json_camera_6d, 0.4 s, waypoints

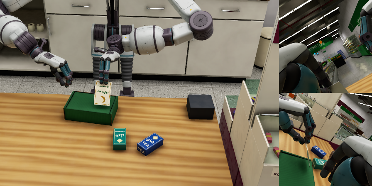R -349 -51 1732, 30 85 43, 81 0 -58, 20, tips 21 38 153, 30 78 155, 6 78 154. L -170 -57 1750, -11 97 -19, 2 20 98, 0, tips 22 -49 152, 29 -65 154, 6 -66 154. Base. Camera 1152, 2 -82 -58
{"right": {"position": [-0.349, -0.051, 1.732], "rotation": [0.499, -0.522, 0.691, 0.812, 0.004, -0.584], "gripper": 0.020, "thumb": [0.021, 0.038, 0.153], "index": [0.030, 0.078, 0.155], "middle": [0.006, 0.078, 0.154]}, "left": {"position": [-0.170, -0.057, 1.750], "rotation": [-0.994, -0.105, 0.043, 0.022, 0.197, 0.980], "gripper": 0.000, "thumb": [0.022, -0.049, 0.152], "index": [0.029, -0.065, 0.154], "middle": [0.006, -0.066, 0.154]}, "base": [0.000, 0.000, 0.000]}

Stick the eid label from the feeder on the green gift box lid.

{"right": {"position": [-0.349, -0.051, 1.734], "rotation": [0.499, -0.523, 0.691, 0.812, 0.004, -0.584], "gripper": 0.020, "thumb": [0.021, 0.038, 0.153], "index": [0.030, 0.078, 0.154], "middle": [0.006, 0.078, 0.154]}, "left": {"position": [-0.228, -0.050, 1.749], "rotation": [-0.991, -0.121, 0.056, 0.030, 0.204, 0.979], "gripper": 0.000, "thumb": [0.022, -0.057, 0.149], "index": [0.029, -0.058, 0.152], "middle": [0.007, -0.062, 0.152]}, "base": [0.000, 0.000, 0.000]}
